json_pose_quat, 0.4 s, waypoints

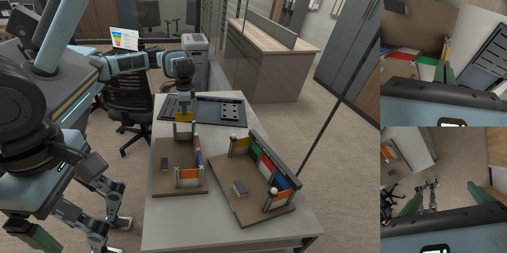R 378 -353 394, 0 1 -100, 0 -100 -1, 110. L 492 212 191, 0 0 -100, -18 98 0, 3. Base. Camera 577 -501 699, -6 77 -63, 100 9 1
{"right": {"position": [0.378, -0.353, 0.394], "rotation": [0.004, -1.000, 0.000, -0.002], "gripper": 0.110}, "left": {"position": [0.492, 0.212, 0.191], "rotation": [0.000, -0.088, 0.996, 0.001], "gripper": 0.003}, "base": [0.000, 0.000, 0.000]}

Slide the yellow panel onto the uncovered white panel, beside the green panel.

{"left": {"position": [0.492, 0.212, 0.183], "gripper": 0.000}}
